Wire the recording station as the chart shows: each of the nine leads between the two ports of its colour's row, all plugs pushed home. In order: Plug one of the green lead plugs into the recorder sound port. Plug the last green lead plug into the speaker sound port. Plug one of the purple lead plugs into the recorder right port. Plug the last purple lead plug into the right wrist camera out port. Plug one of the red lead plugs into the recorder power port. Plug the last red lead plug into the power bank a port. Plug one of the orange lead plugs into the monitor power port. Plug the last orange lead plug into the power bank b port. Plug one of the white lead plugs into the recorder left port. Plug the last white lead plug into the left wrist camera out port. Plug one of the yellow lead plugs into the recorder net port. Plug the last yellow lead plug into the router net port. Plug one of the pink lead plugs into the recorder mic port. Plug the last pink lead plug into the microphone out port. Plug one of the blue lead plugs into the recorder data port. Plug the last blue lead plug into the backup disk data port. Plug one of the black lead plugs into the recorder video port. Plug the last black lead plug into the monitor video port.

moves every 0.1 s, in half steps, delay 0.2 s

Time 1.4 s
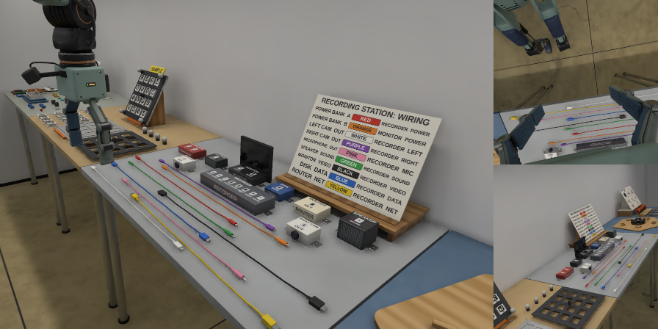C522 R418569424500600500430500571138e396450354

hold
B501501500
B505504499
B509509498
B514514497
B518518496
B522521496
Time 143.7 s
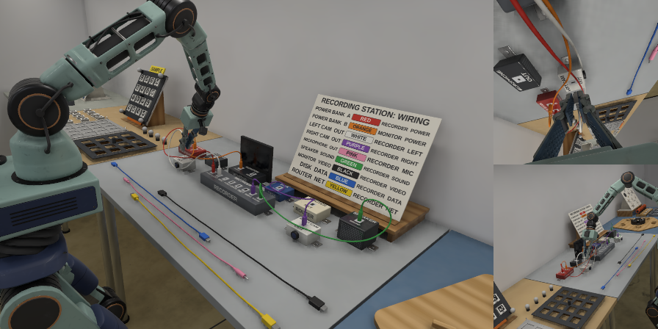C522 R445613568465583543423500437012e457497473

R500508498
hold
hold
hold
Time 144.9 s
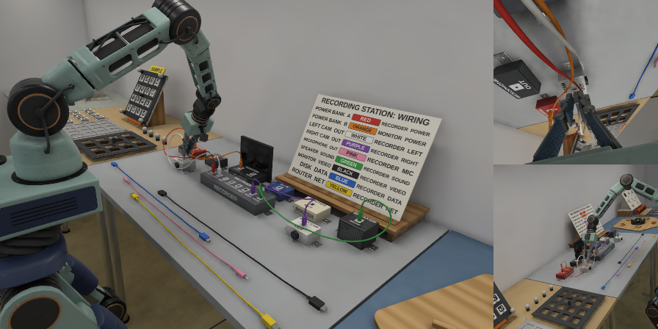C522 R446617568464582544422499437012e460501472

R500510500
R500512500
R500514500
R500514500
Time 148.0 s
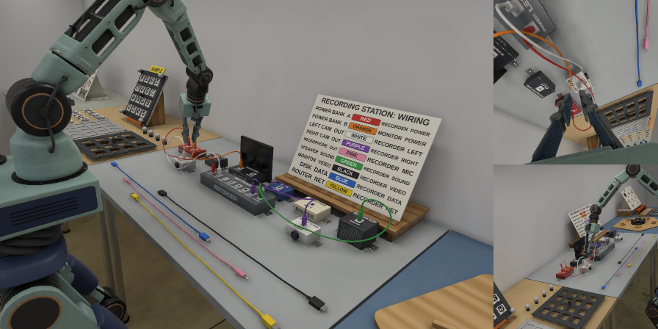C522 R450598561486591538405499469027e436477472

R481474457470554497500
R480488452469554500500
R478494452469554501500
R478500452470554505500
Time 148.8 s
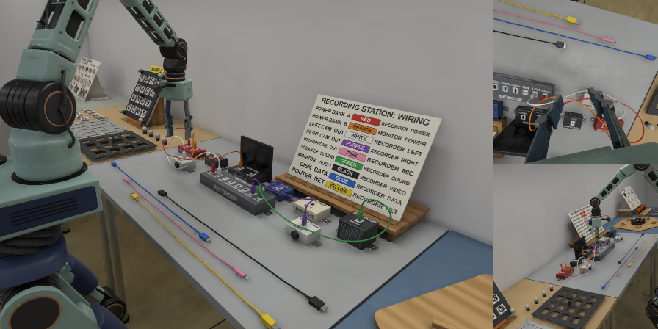C522 R442591542499600500413499549060e410471479

R479506456480554519500
R475506459481552521500
R477508456483552523500
R477510458485552524500
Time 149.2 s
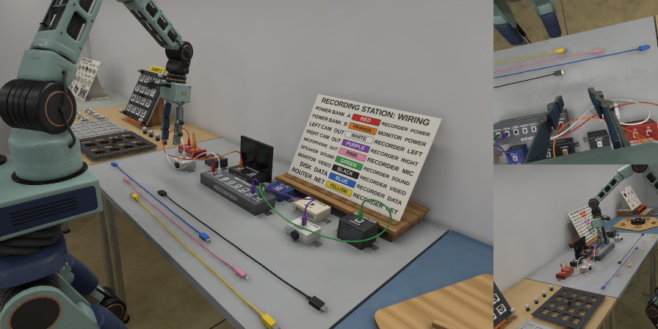C522 R437593532483598487440500580060e412473481

R477510458488552526500
R475510459492554527500
R475512459495554528500
R477514458497552530500
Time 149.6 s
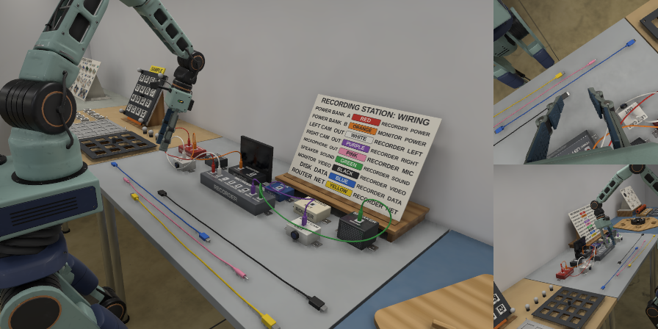C522 R432595523460591490477500597060e418473479

R477516458501552529500e530500480
R477518458503554528500
R479520458507552527500
R479524458509552527500
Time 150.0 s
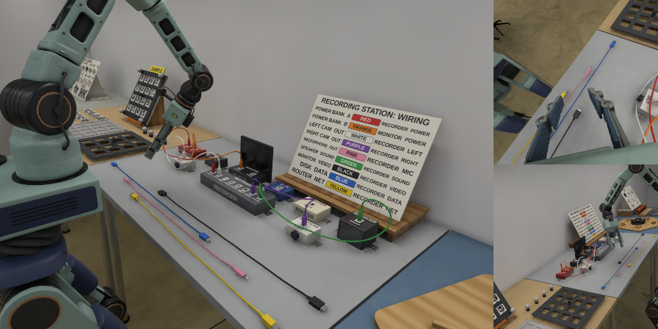C522 R427598514441580511518500598060e425473474

R479530458510552524500
R479538456514552523500
R483544455516548521500
R483546459512538516500
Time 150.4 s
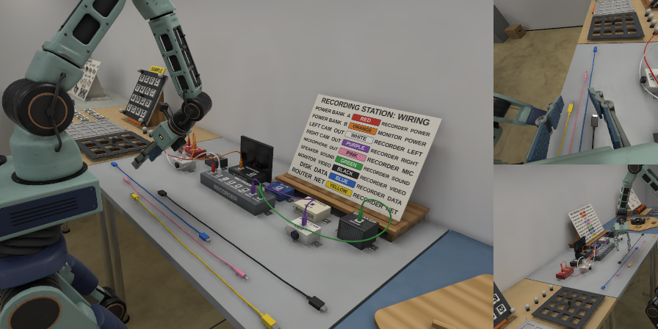C522 R422605504437566542555499583060e438476468

R488546468506526509500
R490542476503514505500
R494532483
R496522491
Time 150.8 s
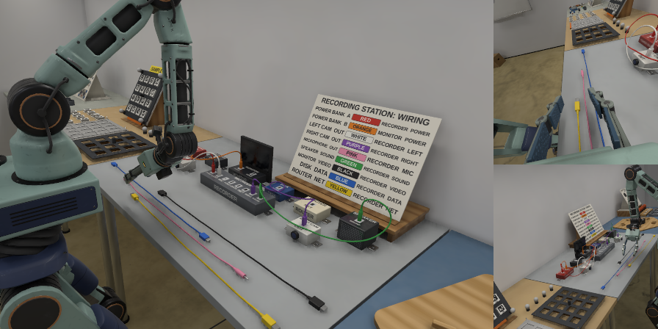C522 R419615497443557559572500569060e454488465

R497512497
R500506498
hold
hold
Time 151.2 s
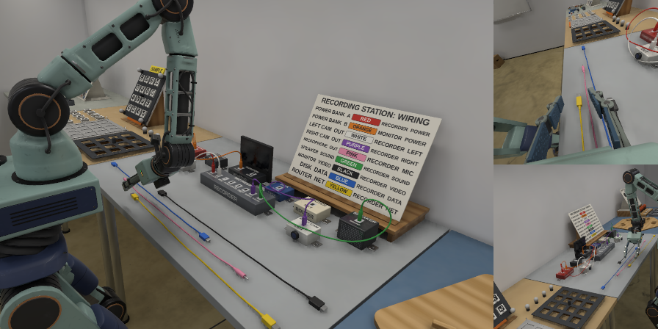C522 R418618495443557559572500570060e457491465

hold
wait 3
R495508505500500500463
R490518509
R488526511e509526520
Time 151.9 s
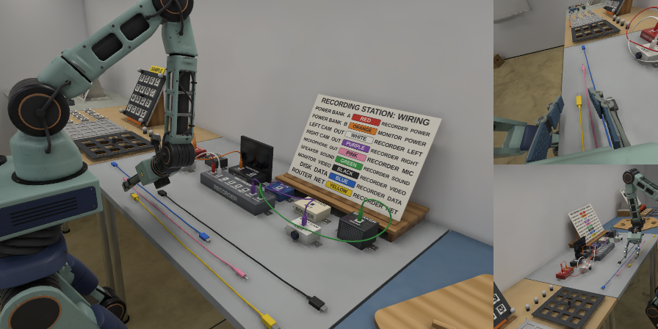C522 R418618495443557559572500570060e457492466

R489532513500500498500
R490534511
R494534508
R495526505
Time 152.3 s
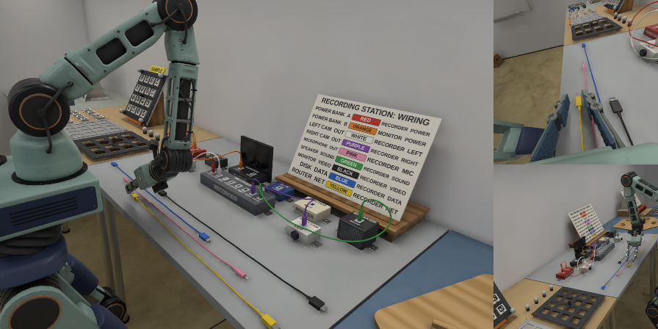C522 R416624498443557558571500570023e460498470

R497518503
R500510500
R500506500
hold
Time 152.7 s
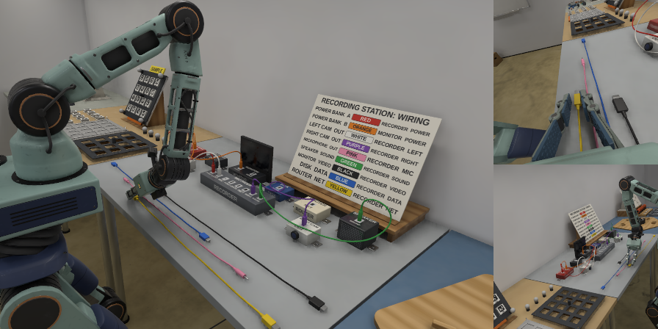C522 R415629499443558558571500570023e462503471

hold
R500500500500500500477
hold
hold
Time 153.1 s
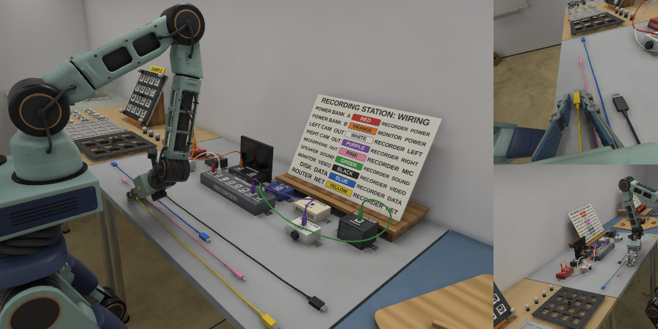C522 R415630499443558558571500570023e462503471

hold
hold
hold
hold
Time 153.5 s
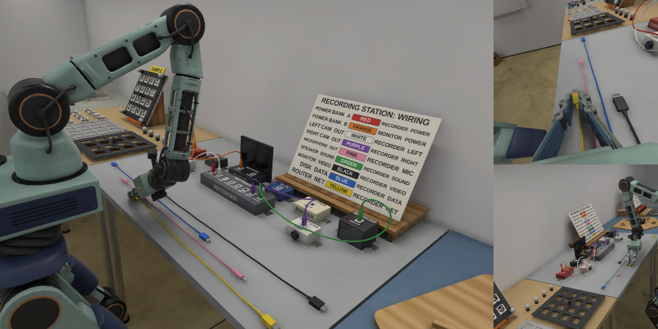C522 R415630499443558559571500570014e462503471

hold
R507480504
R517456510
R533436515500498500500
R548422517
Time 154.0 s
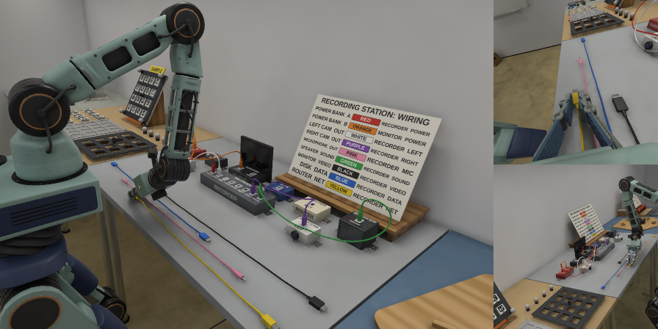C522 R416627499443558559572500570014e459498470

R565412519
R579412517
R592420514498500499500
R602428512492500494500
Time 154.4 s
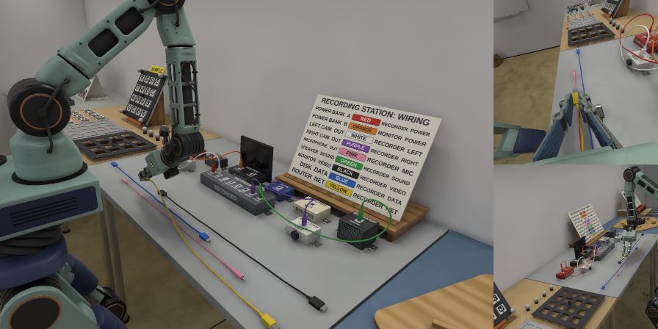C522 R428610503443558558571499570014e448482464

R599440508479500483500
R594452505468502471500
R591460502462504464500
R589466500457504461500
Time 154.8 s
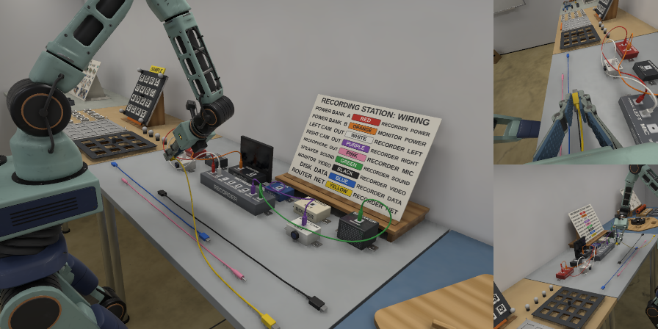C522 R450595506450570551571500570014e436471461

R589470500455504460500e435478520
R585472501457504459500e446490530
R584476499457504459500
R586480499455504460500
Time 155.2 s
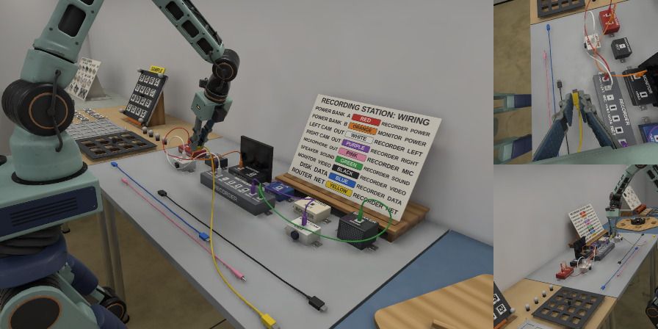C522 R469587506474593527573501568014e423466464

R589486500453504460500
R587494501453504460500
R582516500455504460500
R570542501455502460500
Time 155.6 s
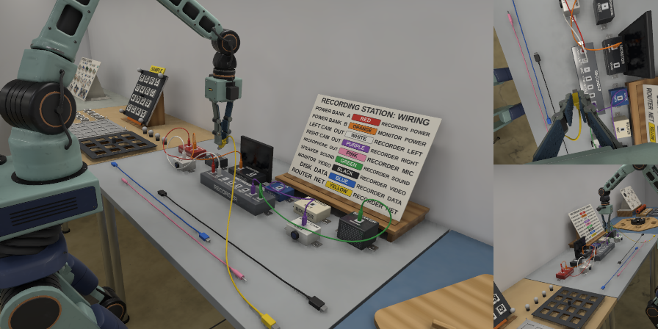C522 R488583506504600495576501565014e417472478

R543576499455502462500
R515598500461502467500
R501596498474500478500
R500580498487498489500
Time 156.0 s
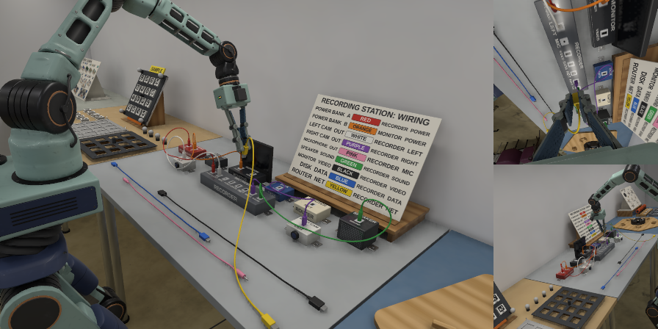C522 R501594506529588463578500563014e412492500

R500562498
R498544500
R500526498500500500500
R500516498
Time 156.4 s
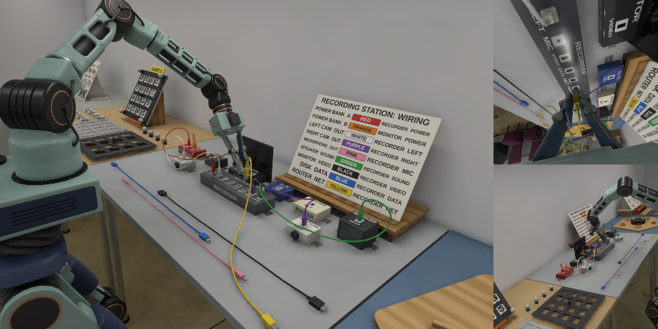C522 R501610506536582455577500563014e411503507

hold
hold
hold
hold
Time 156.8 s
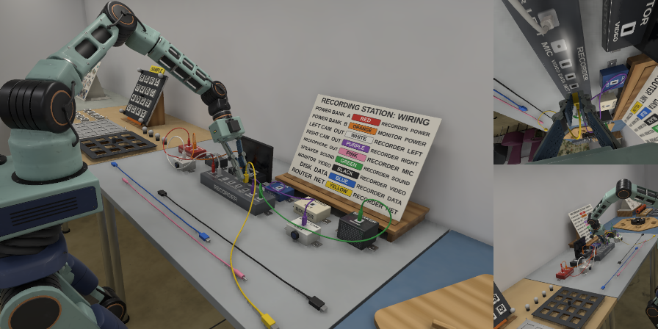C522 R501613506536582455577500563014e411504508

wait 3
R502506500
R501512498502500500500
R500514498
R500510500
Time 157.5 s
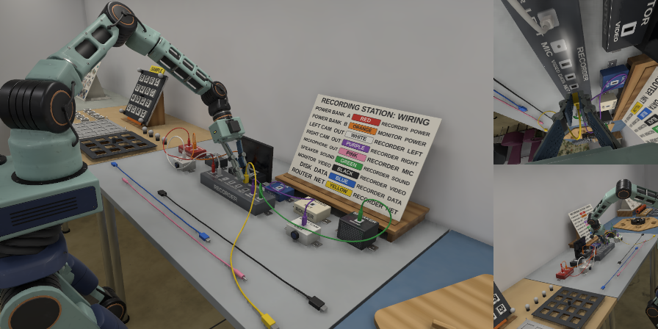C522 R501614506536582456578500563014e411505508

R500510500
R500510500
R500512500
R500512500
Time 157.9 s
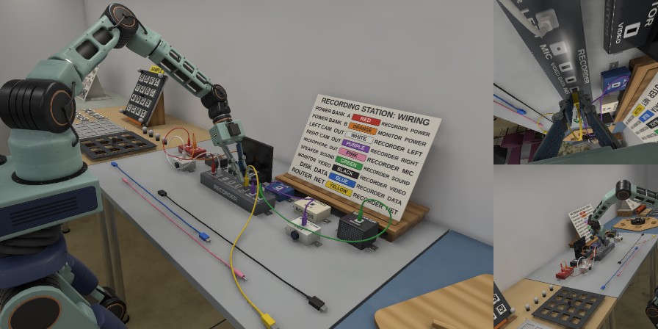C522 R501616506536582456577499563014e412506509

hold
R500506500
hold
hold
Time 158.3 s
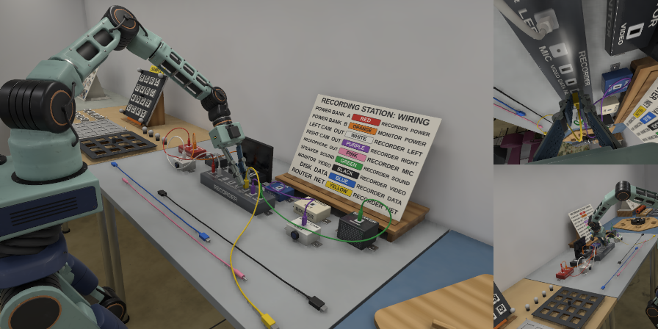C522 R501617506537582456577499563014e412507509

R499510502
R499516502
R499520502
R500522500
R500518500
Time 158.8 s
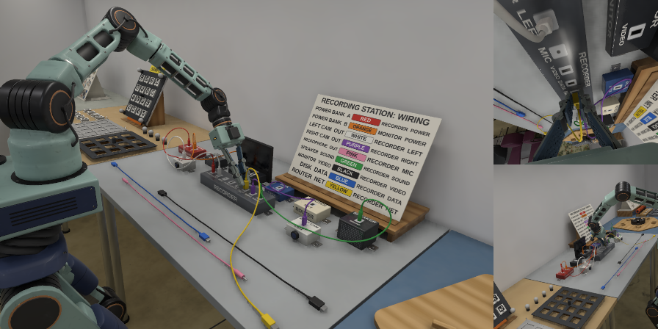C522 R501619506537581455578499563014e412508510

hold
R500506500
R500498500
R500496500
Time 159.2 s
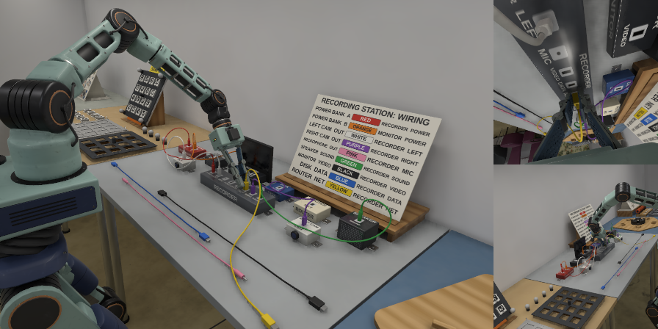C522 R501619506537582456577499563014e412508510

hold
hold
R499496502500500500515
R499496502500500500508
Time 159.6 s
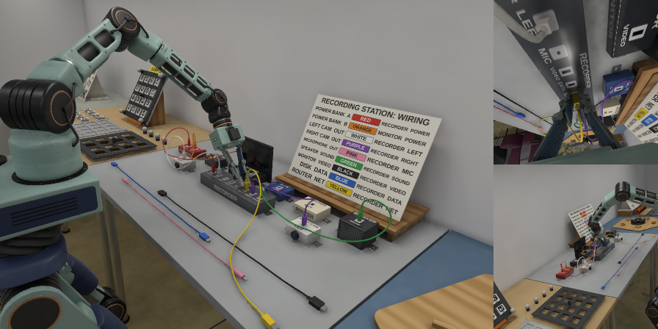C522 R501619506536582456577499563014e412508509

hold
hold
hold
hold
